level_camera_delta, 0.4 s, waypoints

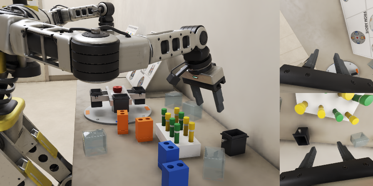R 199 252 759, 33 91 25, -60 0 80, 63. L -151 196 1289, 0 100 0, 91 0 -40, 46. Base. Camera 367, 0 28 96, 100 0 0

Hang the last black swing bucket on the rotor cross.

R552529432505526491500 L500500500 B500500500
